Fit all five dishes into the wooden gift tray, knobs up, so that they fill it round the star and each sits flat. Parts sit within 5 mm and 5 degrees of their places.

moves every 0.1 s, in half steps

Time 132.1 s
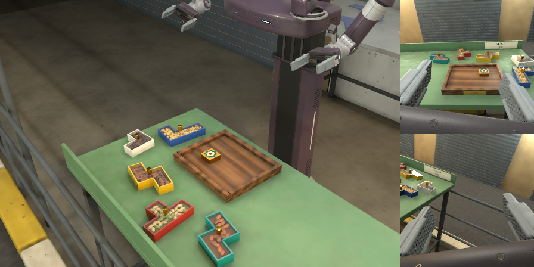C533 R467642680446507416422458547094e488571740 L583644560425507435438523575094e648576587

hold
R500500498 B502503500
B507512500
B513524500
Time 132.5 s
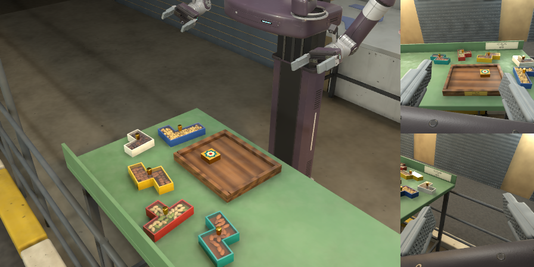C533 R468642677446507416422459547094e488571737 L583644558425507435438524574094e648576585

B520534500
B525543500
B529550499
L498500496 B531554499
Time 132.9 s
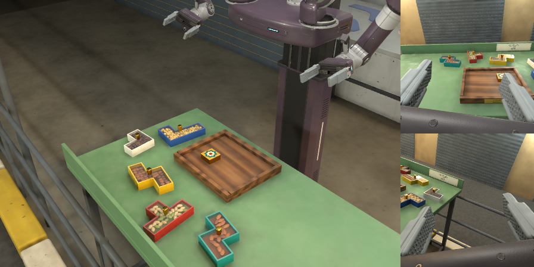C533 R472642653446507416422458547094e491571717 L587644534424507435438523575094e651576564

B531554500
B530552500
B527548500
B523541499
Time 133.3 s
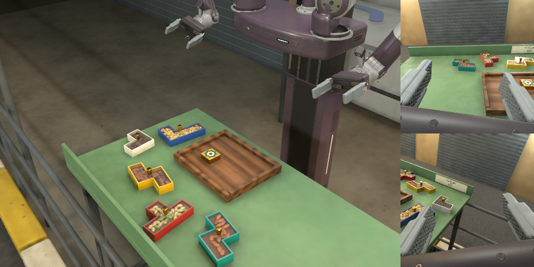C533 R476642628446507416422458547094e495571692 L591645509424507435438523575094e655576539

B518531499
B512519500
B505508500
hold
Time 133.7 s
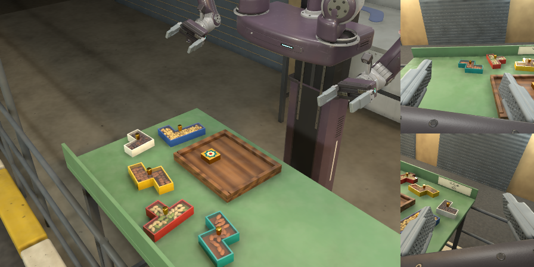C533 R476642620446508416422458547094e497571681 L591645501424507435438523575094e656576528

hold
R502498502
hold
hold
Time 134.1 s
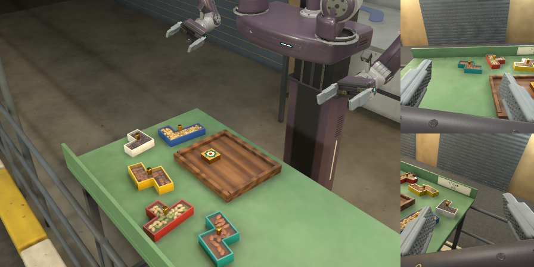C533 R477642621446507416422458547094e497571682 L592644502424507435438523575094e656576528

hold
hold
hold
R500504500 L500502500
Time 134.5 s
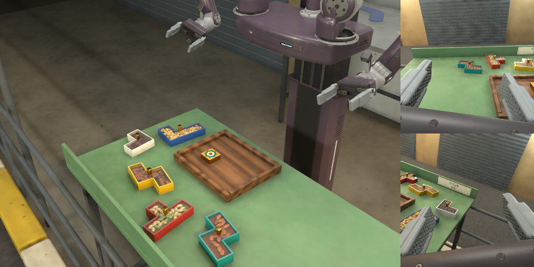C533 R477642621446507416422458547094e497571682 L592644502424507435438523575094e656576528

R500514498e500516500 L500514498e500516500
R500530498e500530500 L500532498e500532500
R498544498e500544500 L498544498e500546500
R498552500e498552502 L498552500e502554500
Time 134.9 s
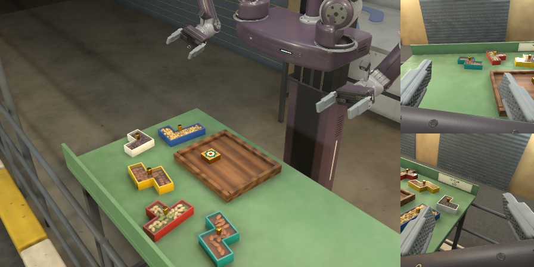C533 R477650621446507416422458547094e497577682 L592652502424507435438523575094e656583528

R500550500e500550502 L500550500e502550500
R500544500e500546500 L500546500e500544500
R500542498e500542500 L500542498e498542500
R500542498e500542500 L500542498e500542500
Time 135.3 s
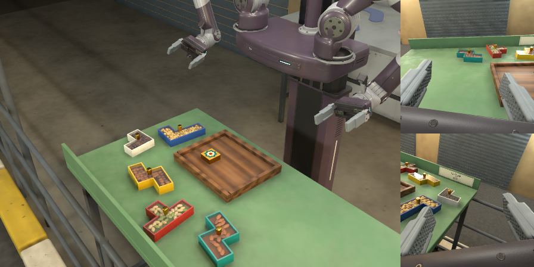C533 R477660621446507416422458547094e497588682 L592662502424507435438523575094e657593528

R500542498e500542500 L500542498e500542500
R500538500e500538498 L498538500e500538500
R498526500e504526496 L498526500e496528502
R498510500e502510496 L500512498e496512502
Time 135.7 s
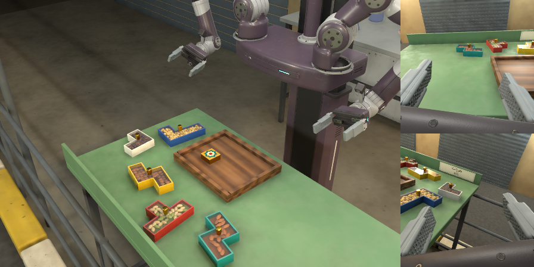C533 R477667621446507416422458547094e497596682 L592669502424507435438523575094e656601528

R500502498 L500502498e500502500
Re500500500 Le500502500
hold
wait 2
L500502498500500498500
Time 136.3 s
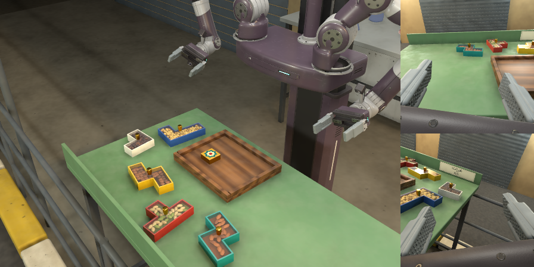C533 R477667621446507416422458547094e497596681 L592669502424507435438523575094e656601528

L500506496498502494500
L502510492494504488500
L504514484492506480500
Re500500498 L504518478488508474500e486486470
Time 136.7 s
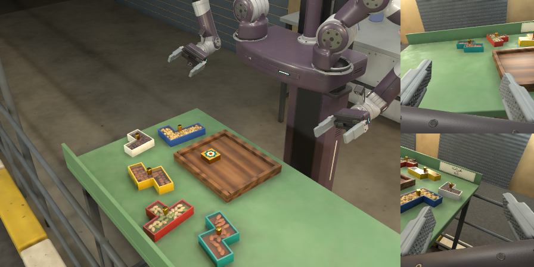C533 R477667621446507416422458547094e497596681 L592671500423512437442531576094e654599526

L504522474484512468500
L504526468481514462500
L505526458477516456500
L501524450471518452500
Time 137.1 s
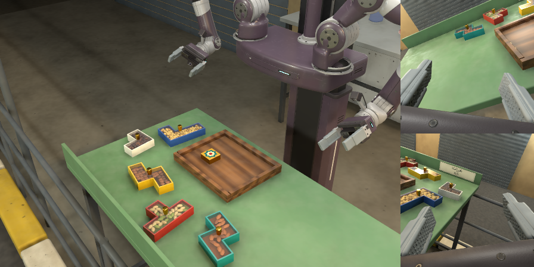C533 R477667621446507416422458547094e497596681 L593677493422524442463556574094e648595518

L497520440467522448500
L493514430461526445500
L485506420455528443500
L473498412451530441500
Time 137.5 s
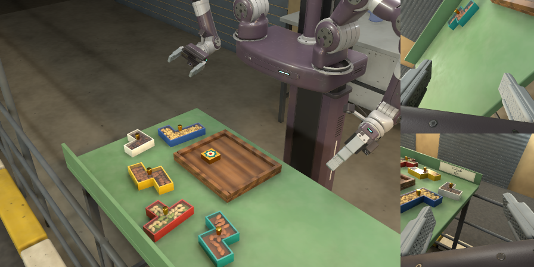C533 R477667621446507416422458547094e497596681 L591680478424539448504582557094e635588509

L459490403449530439500
L451486393451520441500
L453488393461504449500
L461492403475490458500
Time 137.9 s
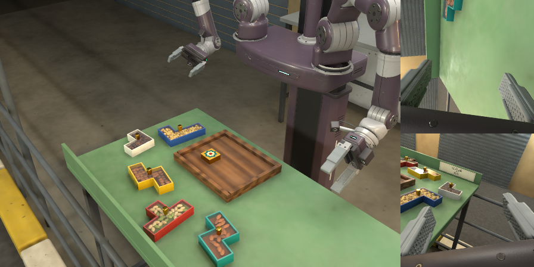C533 R477667621446507416422458547094e497596681 L581678455436551443546585524094e615582505

L467496418484480464500
L465496432488476468500
L459492445492476470500
L453492459494476470500
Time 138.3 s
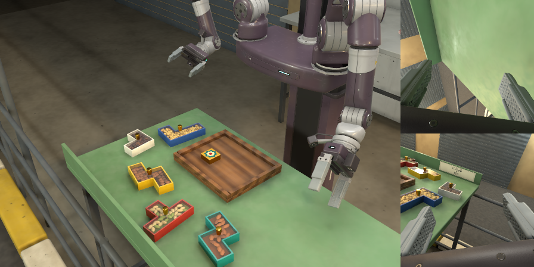C533 R477667621446507416422458547094e497596681 L573677440458558430563574525094e599579506

L448492467494480468500
L448494471495490462500
L444496473497500456500
L432500481501508454500
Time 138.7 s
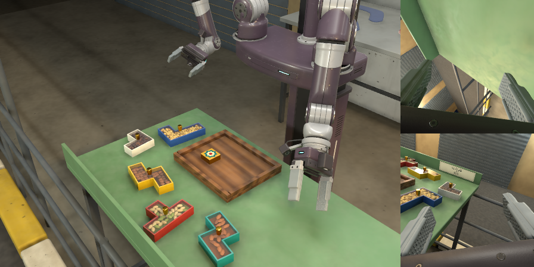C533 R476667621446507416422458547094e497596681 L561676433481564425579555527094e585579509

L418500491503514458500
L412498497504518464500
L416496497502522468500
L424494495500522470500
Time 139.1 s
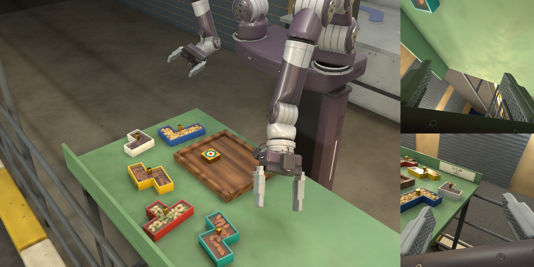C533 R476667621446507416422458547094e497596681 L542676431490569429594530517094e570579506

L428492497500522472500
L428494503502524474500
L424496509504524478500
L422498515506526482500
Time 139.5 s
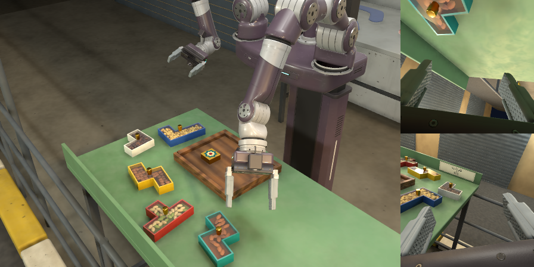C533 R476667621446507416422458547094e497596681 L526675432493572431599511501094e559580505

L418498521506528484500e466514514
L418498527506528486500e470518516
L418496529506528490500e472516516
L420496531506530492500e474514514
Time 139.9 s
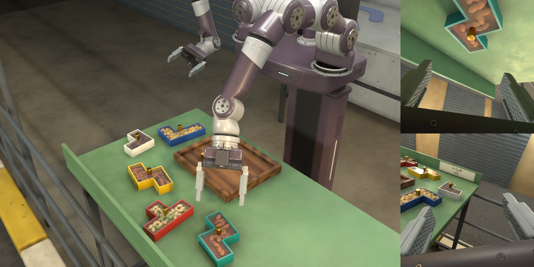C533 R476667621446507416422458547094e498596681 L507675437487577437598501481094e552583509

L424496533506530494500
L426496535506528496500
L430494535506526498500
L436494533504526500500
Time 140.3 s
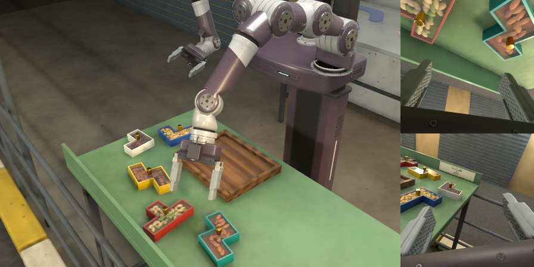C533 R476667621446507416422458547094e498596681 L491674445478580444592498461094e546585511

L442492531502524502500
L450494529502520502500
L456492527502518502500
L464494522500516500500
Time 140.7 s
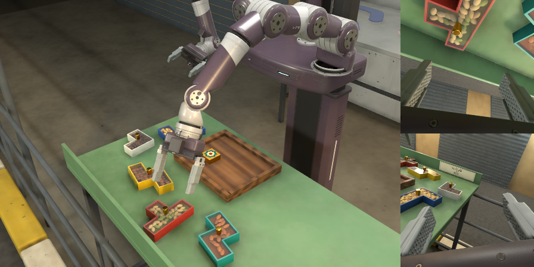C533 R476667621446507416422458547094e498596681 L479673451469581449585499447094e543587514

L472494518500512502500
L482496514500508502500
L490494508500506502500
hold
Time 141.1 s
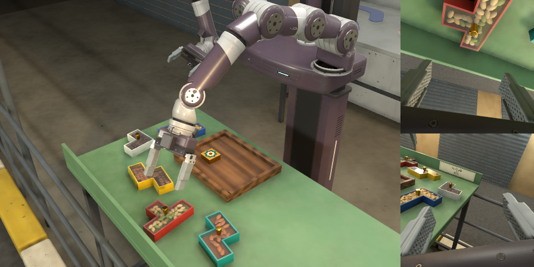C533 R476667621446507416422458547094e498596681 L473672454465580452581500441094e542588515

L502498500
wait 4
L504498500
L506496500
hold
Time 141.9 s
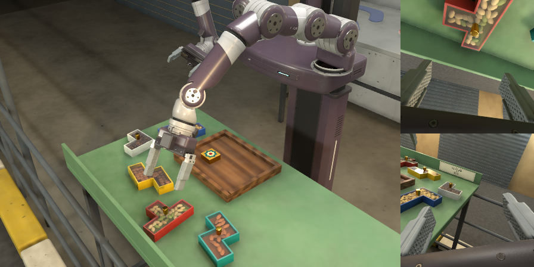C533 R476667621446507416422458547094e498596681 L474672454465580452581500441094e542587515

hold
L502504498500500500460
L500526494502500500460
L500548492502500500463
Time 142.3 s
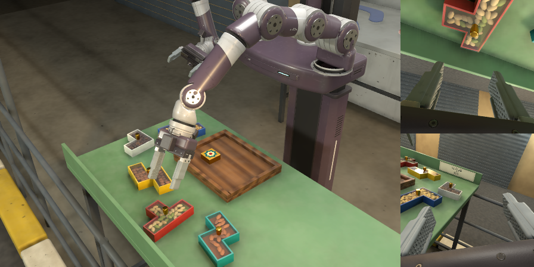C533 R476667621446507416422458547094e498596681 L473674454465580452581500441054e541589514

L500564490
L498570490500500500496
L500562492
L500548494500500500496
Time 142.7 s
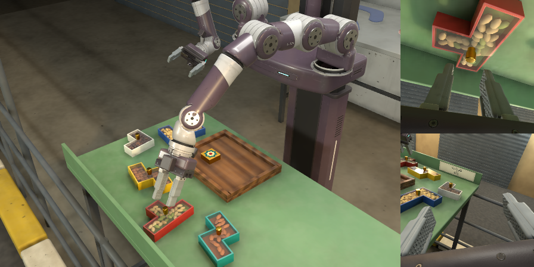C533 R476667621446507416422458547094e498596681 L473688452465581453581500441038e539602512

L502536496
L502528498
L502514498498500502500
L502504500
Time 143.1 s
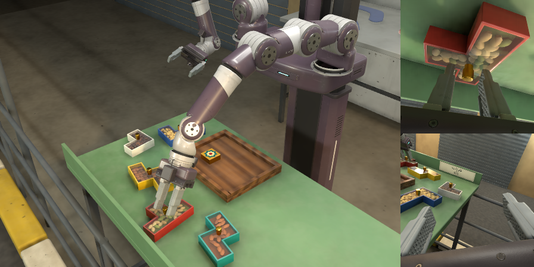C533 R476667621446507416422458547094e498596681 L473695451465581452581500441034e539608511

hold
L502496500500500500466
hold
hold
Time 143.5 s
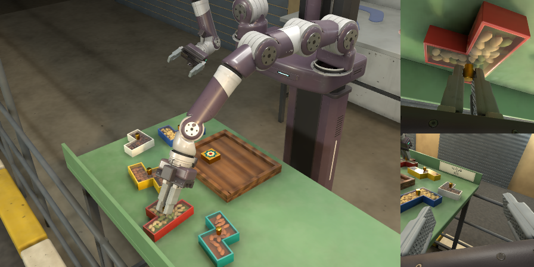C533 R476667621446507416422458547094e498596681 L473695451465581452581500441014e539608512

hold
hold
hold
L508476504
L516454510
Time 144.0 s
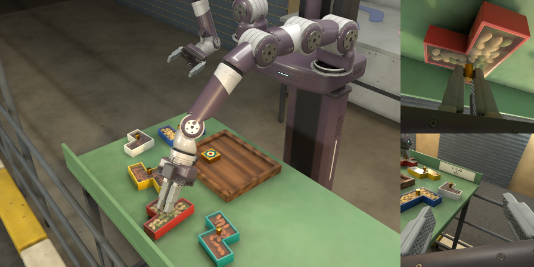C533 R476667621446507416422458547094e498596681 L473692451465581452581500441014e539606512

L540444529500502500500
L567452549500504500500
L585466565500506500500
L595484571502506498500
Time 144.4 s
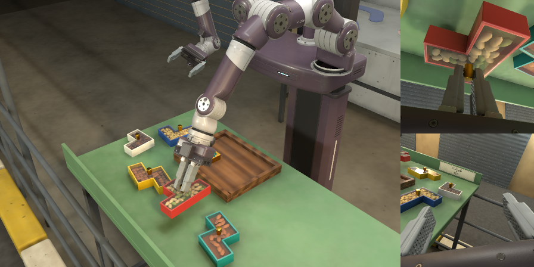C533 R476667621446507416422458547094e498596681 L487683462463580453579500438014e546588516

L597496573502506498500
L597502571502506498500
L595504571502506498500
L591502567502506500500
